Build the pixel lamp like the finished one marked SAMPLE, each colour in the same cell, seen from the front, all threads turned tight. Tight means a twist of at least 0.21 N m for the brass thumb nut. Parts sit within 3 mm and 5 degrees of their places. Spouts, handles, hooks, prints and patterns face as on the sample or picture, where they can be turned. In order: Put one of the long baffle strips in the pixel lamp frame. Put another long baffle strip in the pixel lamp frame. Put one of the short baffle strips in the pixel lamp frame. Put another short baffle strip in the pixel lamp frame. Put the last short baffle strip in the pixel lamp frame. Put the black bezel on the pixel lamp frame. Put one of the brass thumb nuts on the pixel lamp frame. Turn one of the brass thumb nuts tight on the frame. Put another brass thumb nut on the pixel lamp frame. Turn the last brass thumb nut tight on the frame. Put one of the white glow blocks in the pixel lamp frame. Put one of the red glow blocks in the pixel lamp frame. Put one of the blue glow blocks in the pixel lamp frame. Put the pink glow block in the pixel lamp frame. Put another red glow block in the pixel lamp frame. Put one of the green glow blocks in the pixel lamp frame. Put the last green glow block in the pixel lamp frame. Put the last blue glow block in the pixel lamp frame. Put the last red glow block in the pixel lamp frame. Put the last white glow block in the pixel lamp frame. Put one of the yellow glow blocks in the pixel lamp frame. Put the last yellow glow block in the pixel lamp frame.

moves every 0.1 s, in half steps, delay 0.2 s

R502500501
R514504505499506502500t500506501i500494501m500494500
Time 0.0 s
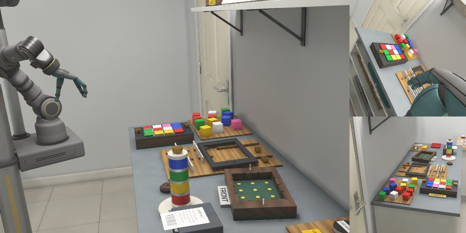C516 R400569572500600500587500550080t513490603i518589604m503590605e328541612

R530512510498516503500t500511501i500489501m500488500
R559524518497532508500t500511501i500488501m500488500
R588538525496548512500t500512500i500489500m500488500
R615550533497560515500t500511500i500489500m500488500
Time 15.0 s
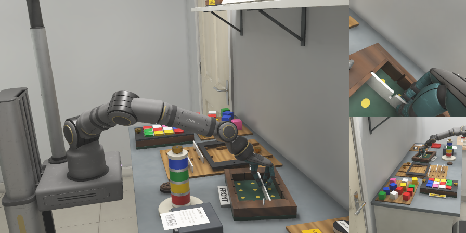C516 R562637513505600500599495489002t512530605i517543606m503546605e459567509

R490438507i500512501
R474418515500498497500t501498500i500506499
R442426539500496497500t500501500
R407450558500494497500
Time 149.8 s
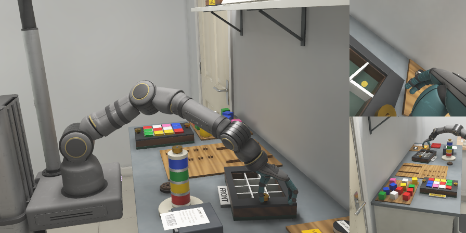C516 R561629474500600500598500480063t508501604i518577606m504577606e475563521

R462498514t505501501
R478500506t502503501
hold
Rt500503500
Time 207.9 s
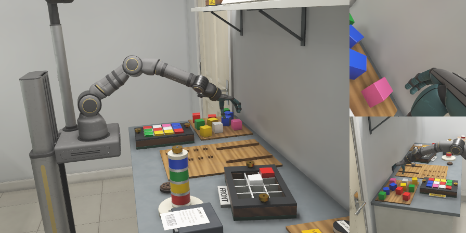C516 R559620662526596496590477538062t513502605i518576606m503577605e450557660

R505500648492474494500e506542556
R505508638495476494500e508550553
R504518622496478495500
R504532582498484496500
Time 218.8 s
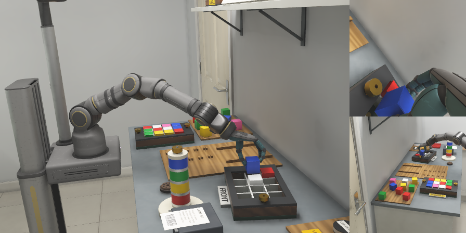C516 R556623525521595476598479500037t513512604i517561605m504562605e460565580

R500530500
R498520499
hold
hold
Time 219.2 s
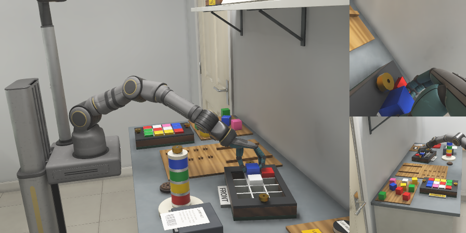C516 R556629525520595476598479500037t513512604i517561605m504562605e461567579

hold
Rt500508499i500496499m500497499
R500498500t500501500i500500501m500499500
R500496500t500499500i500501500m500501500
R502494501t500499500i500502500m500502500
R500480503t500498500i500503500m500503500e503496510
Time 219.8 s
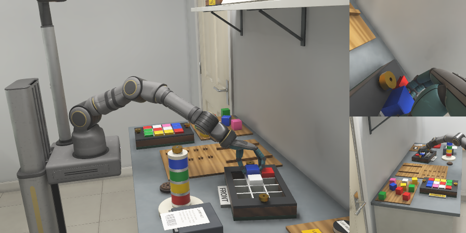C516 R556630525520595476598479500038t513511604i518561605m504562605e461568578

R501466508t500498500i500504500m500503500
R502452538503498500500t500493500i500511500m500509500
R504452575508496499500t500491500i500513500m500512500
R506464614511494498500t500494500
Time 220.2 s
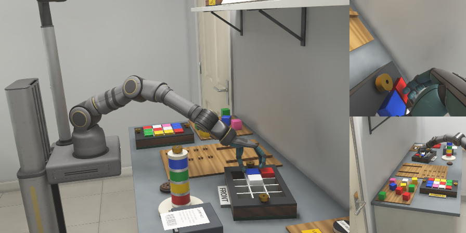C516 R556627525520595477598479500043t513509604i518564606m504565605e461567580

R509482636513492499500
R510494649513492499500
R511500650514492501500
R508500650516490499500e486474559
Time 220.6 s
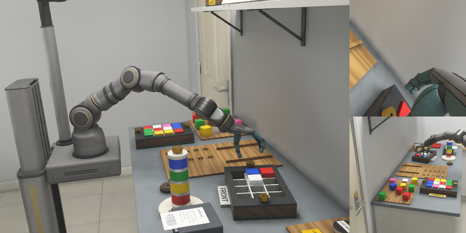C516 R558620543522596482598478501062t513502605i518577606m504576605e458558588

R510500649516490499500e488480556
R508500650516490499500e488486553
R510498649514492501500
R510500649514492501500
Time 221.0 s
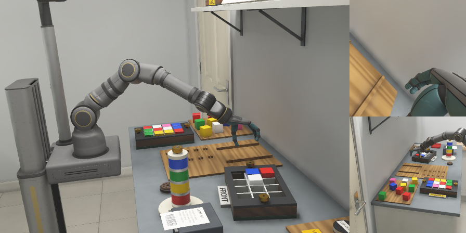C516 R559620570523597492597477505063t513501604i518577606m504577605e456553598

R510498649514492501500
R511498650514492501500
R510498649514492501500
R511500650514492501500
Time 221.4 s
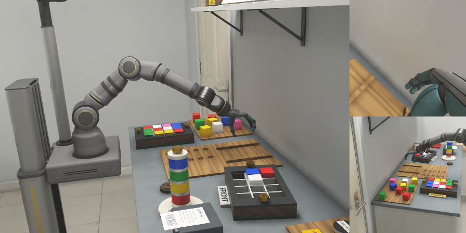C516 R561620597523597502597477508063t513501604i518577606m504577605e454552607

R510500649514492501500
R511500650514490501500
R510498649514490501500e504538558
R510500649514492501500e504548558
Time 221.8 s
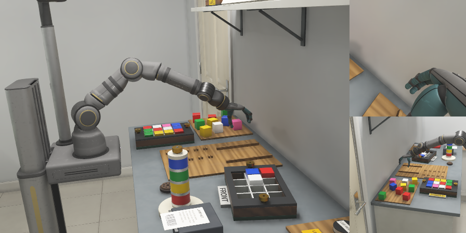C516 R563620621523597510597476510063t513501604i518577606m504577605e454555617

R510500649514492501500e507556555
R510508639514492501500e512564544
R510518622513492499500
R507532582510496500500
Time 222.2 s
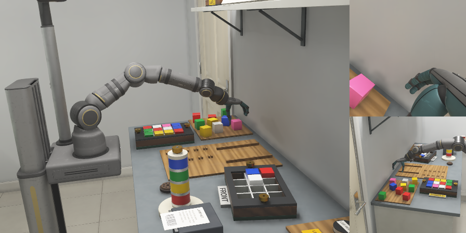C516 R565620651521596521596476513063t513501604i518577606m504577605e455563627

R504538542
R501530513
hold
R501502498
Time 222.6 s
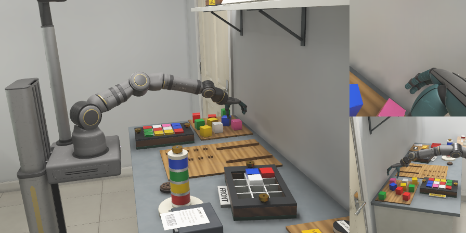C516 R566625669520594527596476515063t513502604i518577606m504577605e457574632

hold
hold
R502514497500498500500t499503500i500499500m500497500
R504528495500496500500t499505500i500497500m500495500
R504538495
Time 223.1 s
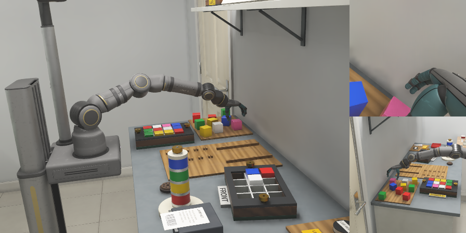C516 R566627669520594527596476515063t513502604i518577606m504577605e457575632

R502534497t500505500i500497500m500495500
R500522497t500505500i500497500m500495500
Rm500495500
Rt500504500i500497500m500495500
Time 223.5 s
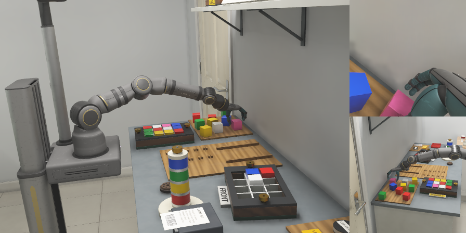C516 R566633669519594528596476517054t512506604i518574606m504572605e459577631

Rt500504500i500497500m500495500
Rt500504500i500497500m500495500
Rt500504500i500497500m500495500
Rt500499500i500496500m499500500
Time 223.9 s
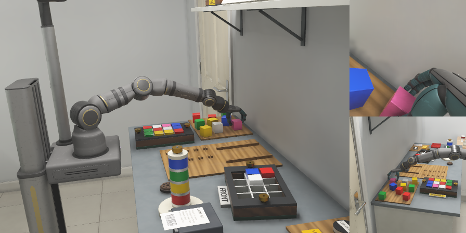C516 R566634669519594528596476517045t513511605i518571606m504566605e459578630

Ri500496500
Ri500495500m500501500
Ri500495500
Ri500494500
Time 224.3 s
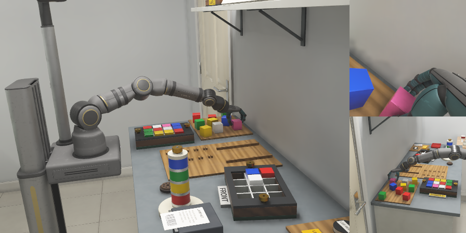C516 R566634669519594528596476517042t513511605i517567606m503564605e459578630

Rt500503500i500497500m500499500
Rt501510499i500495499m500497499
Rt501515498i500493498m500495499
Rt501515498i500491498
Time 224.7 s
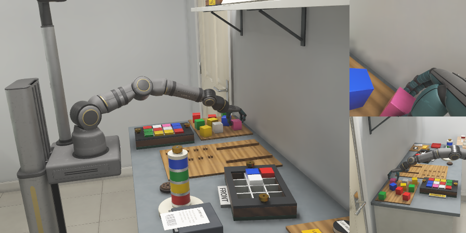C516 R566634669519594528596476517041t512510605i518563606m504565605e459578630

Rt501515498i500489498m500495499
R500500497
hold
hold
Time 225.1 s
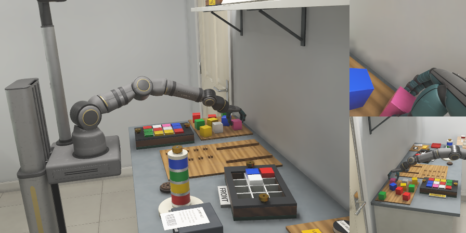C516 R566634669519594528596476517037t513513604i518563605m504563605e459578630

hold
R501486498
R501470498
R501442498
R500420490
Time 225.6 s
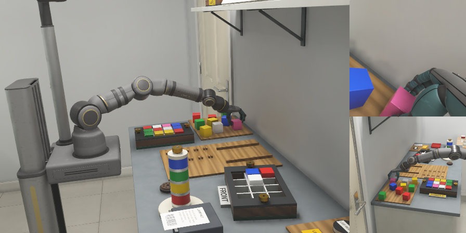C516 R566634669519594528596476517037t513513605i518562606m504562605e459577630

R494408461502508497500
R487410423502516494500
R482434387502524491500e457404481
R477462363500528490500e459410465
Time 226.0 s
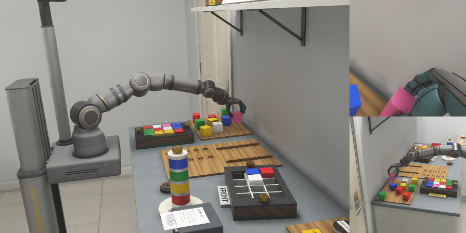C516 R566622667520594528596475516037t513513605i518562606m504562605e457572630

R476484351500532490500e468418446
R476492351500532490500e477426421
R478496365502528491500
R481496384500524493500
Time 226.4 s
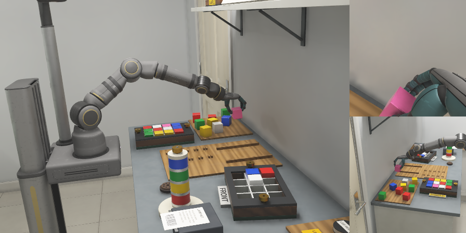C516 R563613645530592525595469500037t513513605i518562606m504562605e450555624

R482492397499522494500
R481492391498526493500
R478492375498532493500
R478494357499540494500
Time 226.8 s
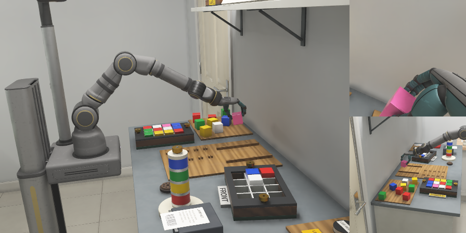C516 R560612623538590519592464484037t513513605i518562606m504562605e448546604

R478496352500544497500e480486470
R478500352500548500500
R478502352500550500500
R479502353500554503500
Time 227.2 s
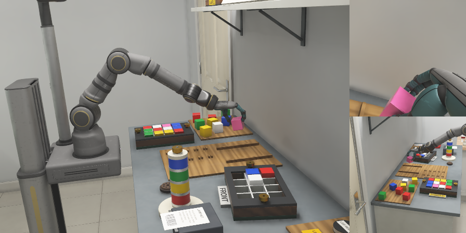C516 R556611599545589509585461464037t513513605i518562606m504562605e444542596

R479504353502556504500
R481504354505560506500e515514476
R482506353505562506500
R480508351507564508500
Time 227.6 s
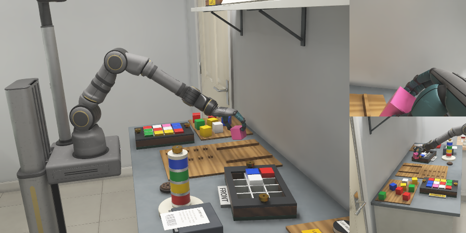C516 R553611572544589495570462439037t513513605i518562606m504562605e444542594

R482510353507564508500
R481508354510566507500
R481508354509564504500
R482510363510562503500
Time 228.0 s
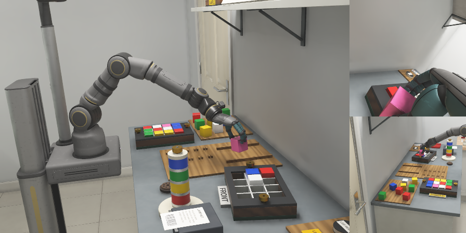C516 R549613545536592483543468415037t513513605i518562606m504562605e448547587

R484514374509556502500
R489524407506542499500
R493530442503524500500
R496524475500510500500t502515497i499490498
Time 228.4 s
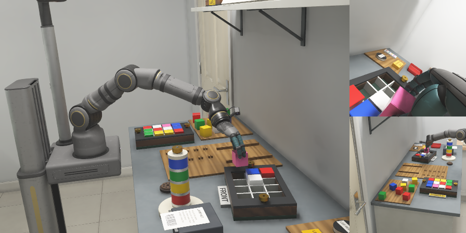C516 R545615520526594477508475404037t513513605i518562606m504562605e456559578

hold
hold
R502498501498500499500
hold
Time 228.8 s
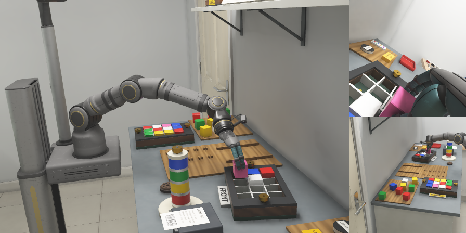C516 R544619512523594476497476403037t513513604i518562606m504562605e459566575

hold
R502504504503500502500
R502510507506500502500
R504522505
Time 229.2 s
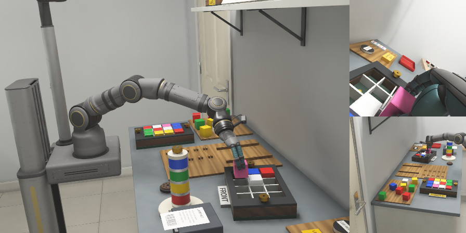C516 R544619512523594475497475403037t513513604i517562605m504562605e459566575

R500532503
R500538500502500501500
R500540500
R500538500
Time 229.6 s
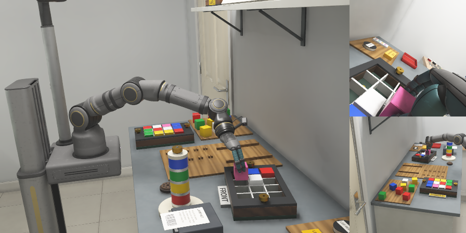C516 R545623513523595478497478402037t513513604i517562605m504562605e460568575

R499534502
R499522502
hold
hold
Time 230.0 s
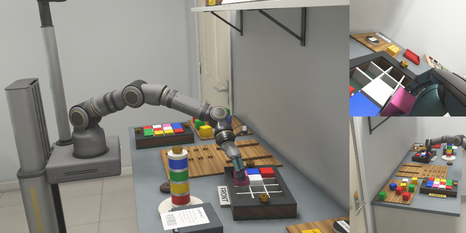C516 R545630513522595479497479402037t513513604i517562605m504562605e461571574

hold
R500498500t501511499i500493499m500497500
Rt500504500i500497500m500499500
R500496500t500499500i500501500m500501500
R500492500t500499500i500501500
R500480500t500499500i500502500m500502500
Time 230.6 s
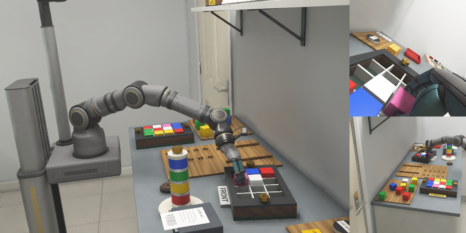C516 R544631513522595479497479402038t513512605i518563606m504562605e461571574

R500464507t500498500i500503500m500503500
R496448532t500495500i500507500m500507500
R493440567500500503500t500490500i500512500m500512500
R487456605t500493500
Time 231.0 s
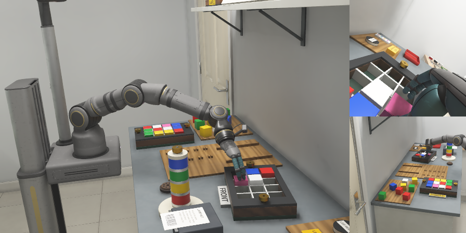C516 R544627514522595478497478402043t513510605i518565606m503565605e461570575

R483476631501498506500
R482494646502498507500
R481498650502498507500
R481500650504498505500e489468562
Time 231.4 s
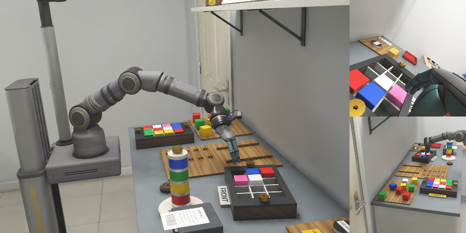C516 R542620532521596479499479402061t513502605i518576606m503576605e457559581

R481500650504498505500
R481500650502498507500
R481500650502498507500
R481502650502496507500
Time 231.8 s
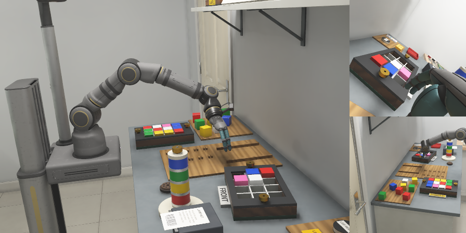C516 R539620559518596481500480402062t513502605i518576606m503576605e455553592

R482500649504494505500
R482500649504488505500
R481500647502482507500
R481500647501476506500
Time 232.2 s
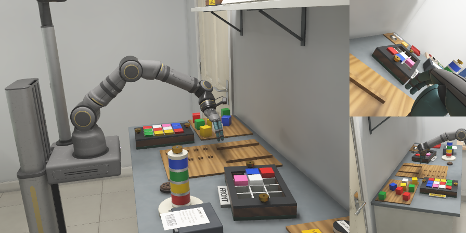C516 R536620586515597482504481402062t513502605i518576606m503576605e454551601

R481500647501470506500
R482500649501464506500
R481500647502458507500
R482500649501452506500
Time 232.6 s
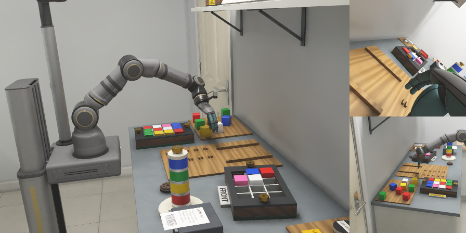C516 R532621613515598485520482404062t513502605i518576606m503576605e453552609

R481500647501448506500
R481500647501442506500
R481500647501438506500
R481500647501436506500
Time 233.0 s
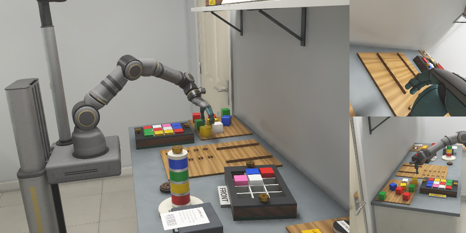C516 R529621640515598490548484414062t513502605i518576606m503576605e451552617

R481500647499436504500
R481500647499436504500
R482500649498436503500
R484500647498436503500
